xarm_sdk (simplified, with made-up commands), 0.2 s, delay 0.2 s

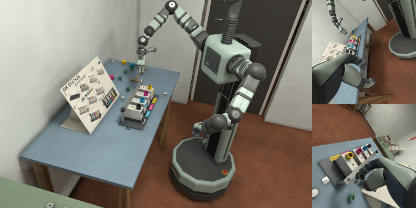R 470 -263 989, 0 0 -100, 49 87 0, 20, tips 13 23 104, 20 55 105, 5 55 105, -9 36 47. L 454 429 1011, 0 0 -100, 0 100 0, 39, tips 13 -14 105, 20 -65 105, 5 -65 105, -8 -34 56. Base. Camera 1070 1144 1864, -37 -72 -59, -91 41 7
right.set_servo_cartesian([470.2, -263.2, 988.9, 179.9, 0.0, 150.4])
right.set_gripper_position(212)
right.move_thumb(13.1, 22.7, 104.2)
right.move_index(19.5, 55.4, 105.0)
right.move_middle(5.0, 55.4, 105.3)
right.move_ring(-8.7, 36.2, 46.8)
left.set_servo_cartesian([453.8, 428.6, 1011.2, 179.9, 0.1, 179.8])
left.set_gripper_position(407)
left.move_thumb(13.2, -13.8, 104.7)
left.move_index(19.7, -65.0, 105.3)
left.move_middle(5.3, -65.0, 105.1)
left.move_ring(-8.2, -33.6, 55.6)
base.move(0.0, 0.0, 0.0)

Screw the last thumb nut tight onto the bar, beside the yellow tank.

right.set_servo_cartesian([471.1, -262.7, 965.0, 179.9, 0.0, 150.4])
right.set_gripper_position(50)
right.move_thumb(14.1, 36.4, 100.2)
right.move_index(18.6, 48.7, 103.1)
right.move_middle(4.9, 48.4, 102.4)
right.move_ring(-8.6, 35.5, 47.3)
left.set_servo_cartesian([453.9, 428.3, 1011.2, 179.9, 0.1, 179.8])
left.set_gripper_position(403)
left.move_thumb(13.4, -13.7, 104.6)
left.move_index(19.7, -65.5, 105.3)
left.move_middle(5.1, -65.1, 105.2)
left.move_ring(-8.2, -33.6, 55.7)
base.move(0.0, -0.1, 0.0)
